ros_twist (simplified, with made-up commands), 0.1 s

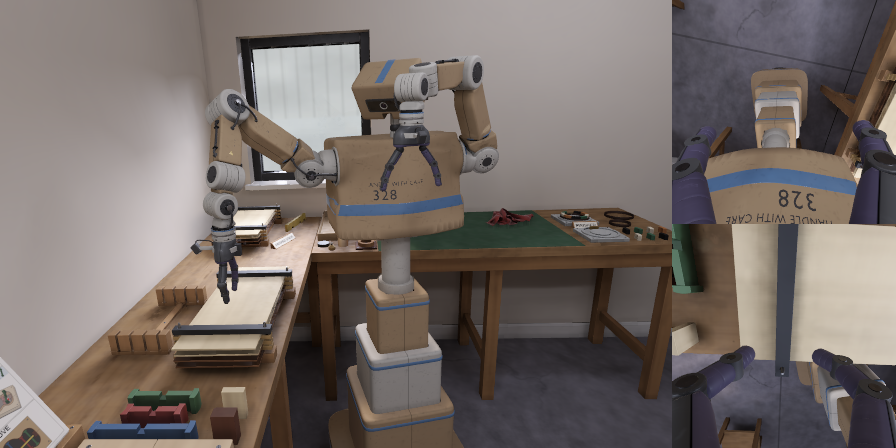R 244 -536 207, 0 -1 -100, -97 23 0, 54, tips 0 -36 146, 0 35 147. L 280 -50 465, 0 0 -100, 0 -100 0, 126, tips 0 75 146, 0 -74 147. Base. Camera 1303 -426 688, -94 16 -29, 18 98 -5

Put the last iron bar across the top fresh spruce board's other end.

right_twist: {linear: {x: 0.006, y: 0.038, z: 0.057}, angular: {x: 0.00, y: 0.00, z: 0.00}}
right_gripper: {position: 0.059}
right_thumb: {thumb_x: 0.000, thumb_y: 0.000, thumb_z: 0.000}
right_index: {index_x: 0.000, index_y: 0.000, index_z: 0.000}
left_twist: {linear: {x: 0.000, y: 0.000, z: 0.000}, angular: {x: 0.00, y: 0.00, z: 0.00}}
left_gripper: {position: 0.126}
left_thumb: {thumb_x: 0.000, thumb_y: 0.000, thumb_z: 0.000}
left_index: {index_x: 0.000, index_y: 0.000, index_z: 0.000}
cmd_vel: {linear: {x: 0.000, y: 0.000}, angular: {z: 0.00}}
